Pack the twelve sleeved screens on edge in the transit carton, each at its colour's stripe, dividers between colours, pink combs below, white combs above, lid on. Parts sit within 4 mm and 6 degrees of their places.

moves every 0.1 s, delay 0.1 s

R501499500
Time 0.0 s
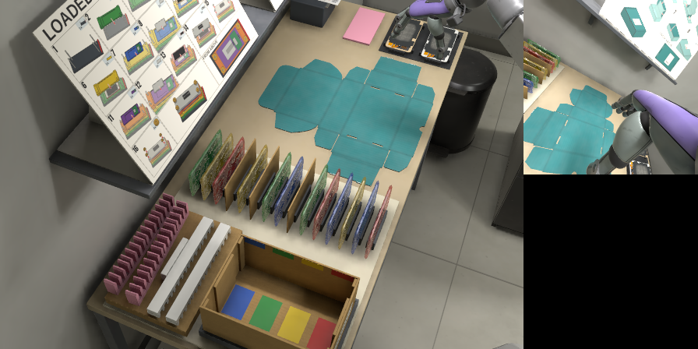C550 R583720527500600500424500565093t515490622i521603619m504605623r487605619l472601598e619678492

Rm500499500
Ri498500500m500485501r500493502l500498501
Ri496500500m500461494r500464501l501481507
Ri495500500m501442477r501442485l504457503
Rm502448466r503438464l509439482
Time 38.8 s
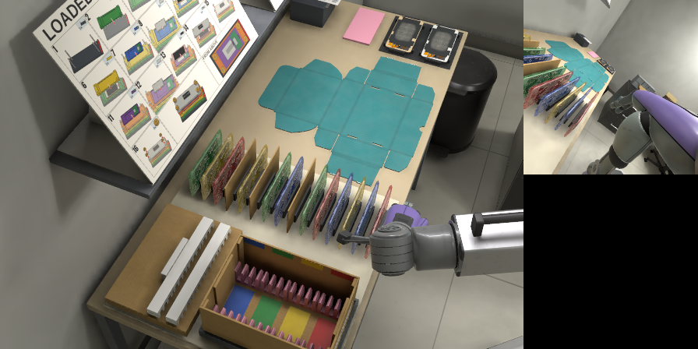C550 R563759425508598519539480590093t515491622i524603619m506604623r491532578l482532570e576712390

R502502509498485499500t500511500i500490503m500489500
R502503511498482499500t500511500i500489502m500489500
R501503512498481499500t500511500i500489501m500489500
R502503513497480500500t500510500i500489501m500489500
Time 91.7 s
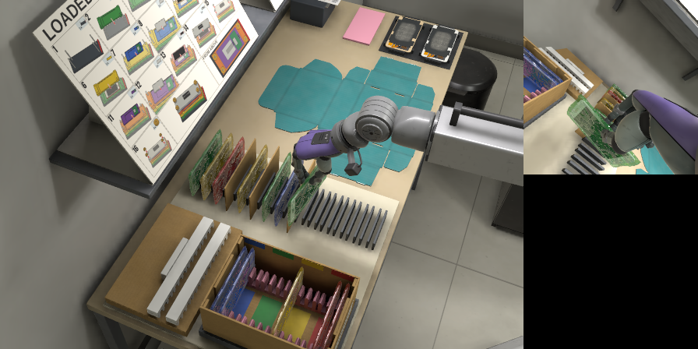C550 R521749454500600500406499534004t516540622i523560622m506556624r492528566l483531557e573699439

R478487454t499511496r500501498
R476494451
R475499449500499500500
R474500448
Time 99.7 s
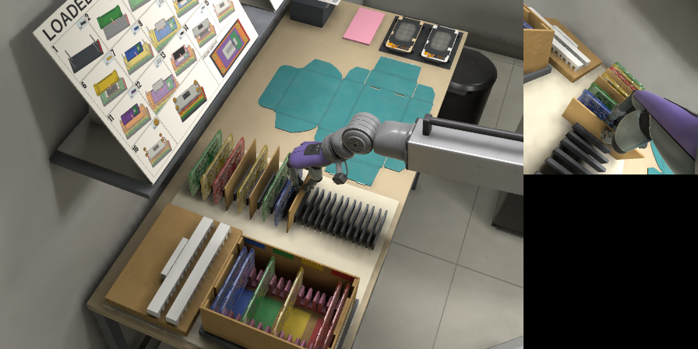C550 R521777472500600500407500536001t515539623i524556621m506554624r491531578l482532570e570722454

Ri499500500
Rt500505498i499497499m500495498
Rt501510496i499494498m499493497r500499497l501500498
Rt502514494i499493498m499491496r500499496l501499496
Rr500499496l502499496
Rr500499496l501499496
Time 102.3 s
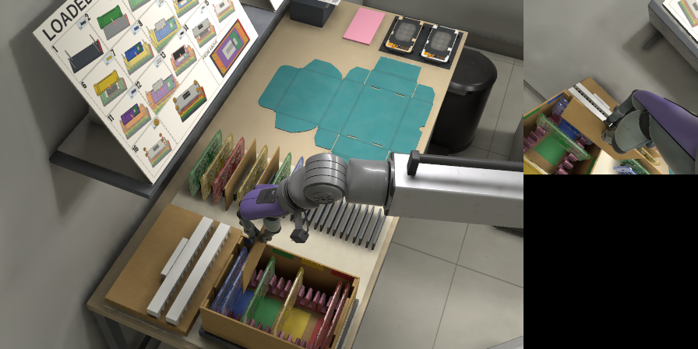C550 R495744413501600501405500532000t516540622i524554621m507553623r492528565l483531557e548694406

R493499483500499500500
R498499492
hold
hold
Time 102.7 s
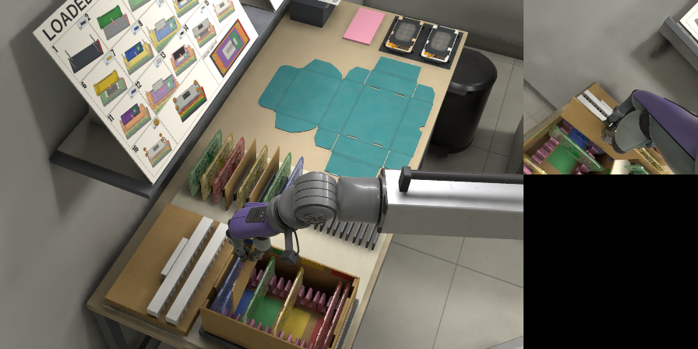C550 R492744405501600501405500530000t516540622i524554621m507553623r492528565l483531557e544694399

hold
R501502501500503499500
R501506501500505498500
R501516501500505498500
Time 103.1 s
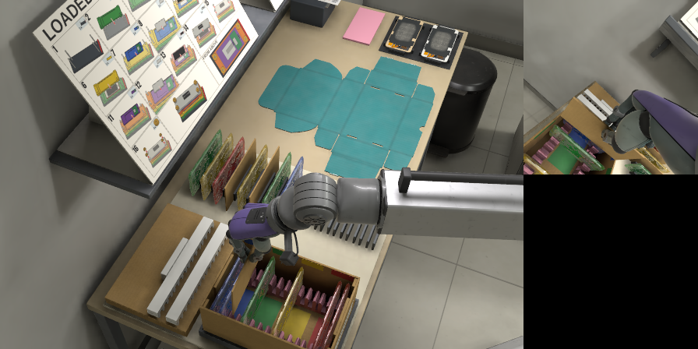C550 R492745405501600501405501533000t516540622i524554621m507553623r492528565l483531557e544694399

R501526501
R501534501501501500500
R501536500
R502531500
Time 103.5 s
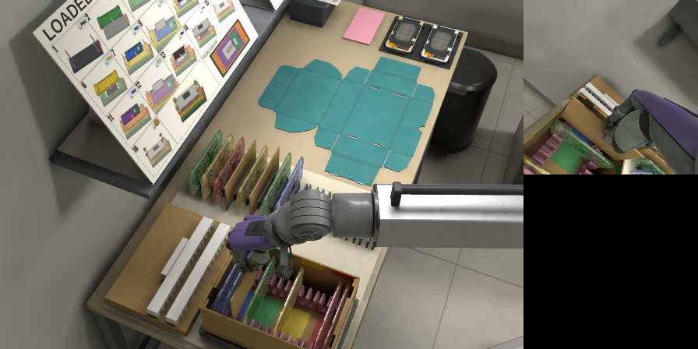C550 R492756405503600501407502536000t516540622i524554621m507553623r492528565l483531557e543702398

R502523500
R501517501
R501515500
R501509500
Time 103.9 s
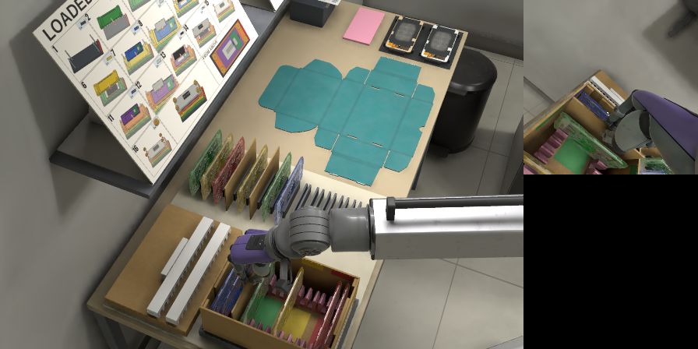C550 R492766405503600501407502536000t516540622i524554621m507553623r492528565l483531557e543712397

R501502500
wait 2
R501499500t501507497i499498499m499496498r500500499
R501500500t501500500i501500500m500501500r500500501l501500500
Rt500499500i500501500r499500500l500500499
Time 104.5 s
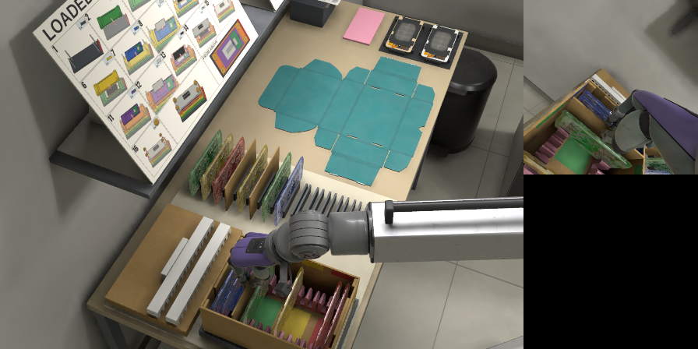C550 R492768405503600501407502536000t515539622i524554621m507553623r492528565l483531557e543714397

Rr500500499l499500500
Rt500499500i499501501m500501500r500500499l500500501
Rm500501500l500500501
Rt500495499i500505501m500505499r500500501
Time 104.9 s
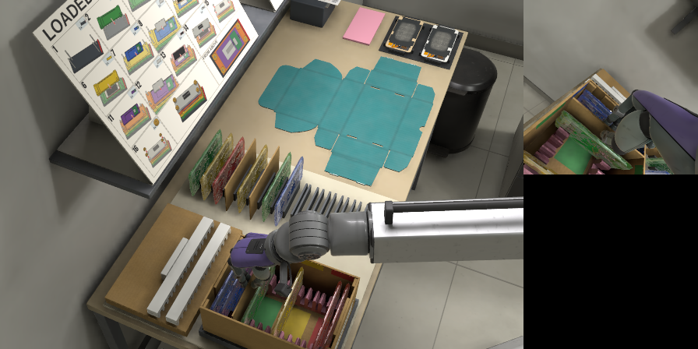C550 R492768405503600501407502536002t516538622i524555621m507555624r492528565l483531556e543714397

Rt499491499i500507501m500508499r500501505l500499505
Rl500500508
Rt499492500m499504500r500501504l500500506
Rr499502506l500502508
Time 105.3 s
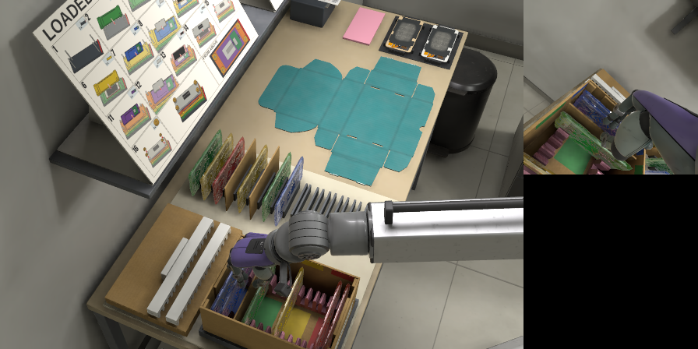C550 R492768405503600501407502536014t515533621i523562623m507562623r492529570l483530562e543714397

Rt499494501i500501500r499502506
R502494500t500494502
R502486501r500501503
R503480506t500501501l500501502
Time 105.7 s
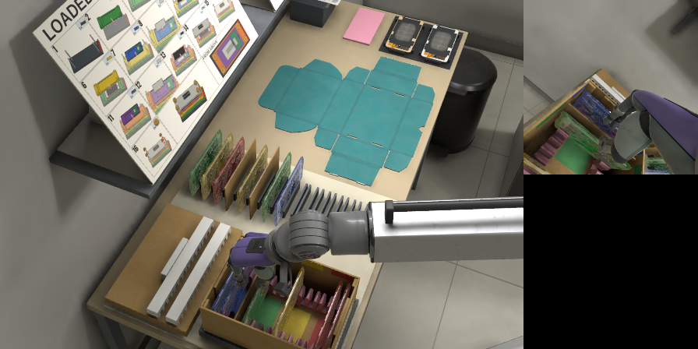C550 R492767405503600501407502536021t515527622i523563623m506563623r491531577l482532568e543714397

R505478514t500505500l500501502
R510484527l500501502
R514492541l500500502
R517499551499500501500
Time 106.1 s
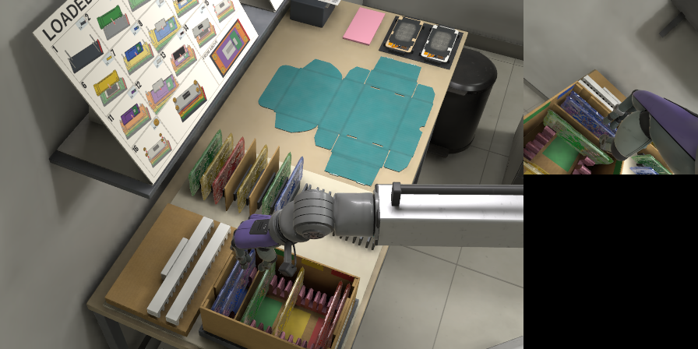C550 R494760412503600501407502536017t515531622i523563623m506563623r491532578l482532569e545708402

R518502555l500500501
R518503555
R518505555
R518507554500500501500
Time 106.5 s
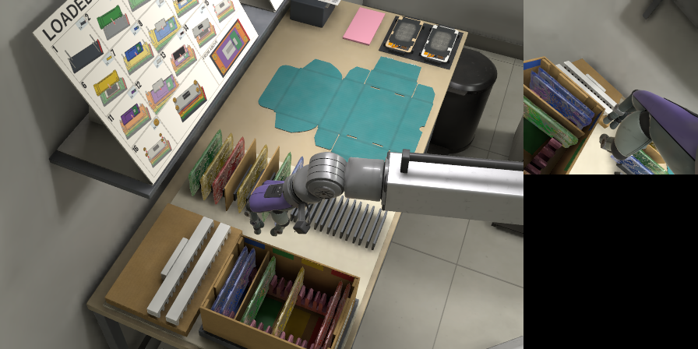C550 R501761434502600500407502536017t515531622i523563623m506563623r491532578l482532570e551708420

R518508554
R518509554
R518510553
R517510550500500501500
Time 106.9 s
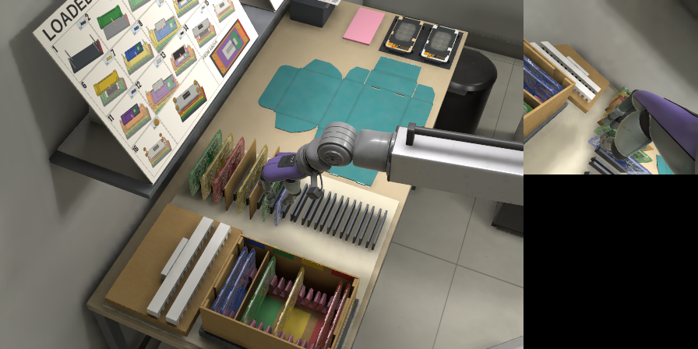C550 R507765456501600500407501536017t515531622i523563623m506563623r491532578l482532570e557712439

R516508545
R513506537
R510505527
R506503517
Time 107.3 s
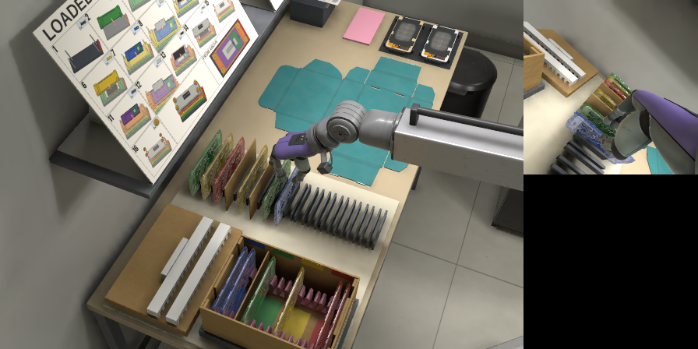C550 R512769472500600500406500535017t515531622i523563623m506563623r491532578l482532570e562715455

R504500508
hold
hold
hold
R502506499
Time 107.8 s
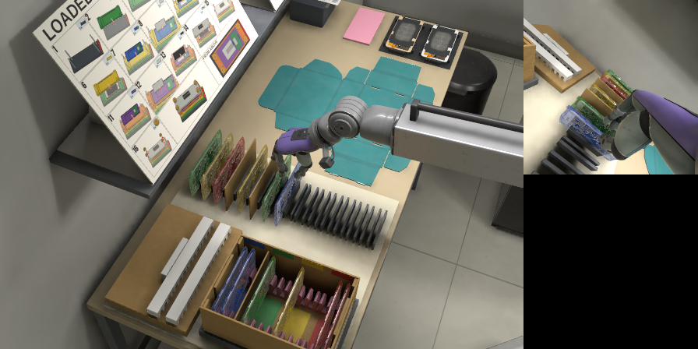C550 R513770476500600500407500536017t515531622i523563623m506563623r491532578l482532570e563716458

R502513498501500501500
R502516498
R501514499t500502500i500497500m500499500
R501509500t500505500i500494499m500495500
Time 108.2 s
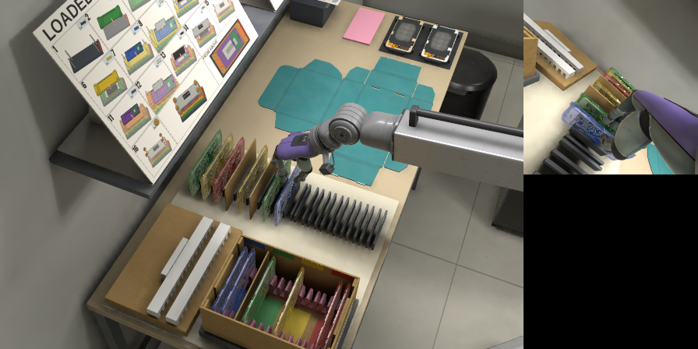C550 R514774475500600501407499536017t515531622i523563623m506563623r491532578l482532570e564720458

R501504500t500505500
Rt500505500i500495499m500496500
Rt500505500i500501500m500495500
Rt500500499i500501500
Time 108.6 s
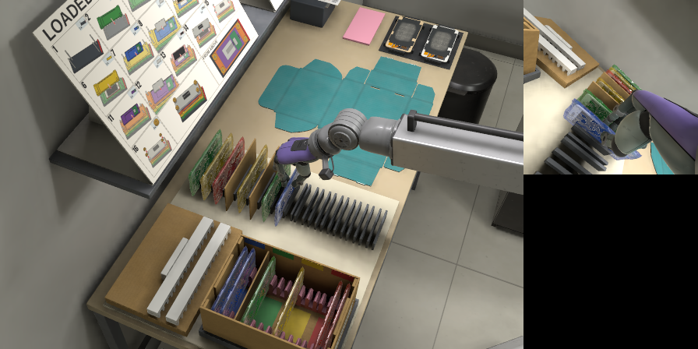C550 R513777475499600501407499536007t515536622i524558622m506558623r491532578l482532570e564722457

Rt500501499i500499500m500499500
Rt501506497i500496499m500498498r500499498
Rt501511496i499494498m500496497r500499496l501500497
Rt501513495i499494498m500495497l501499496
Rt501512496r500499496l502499496
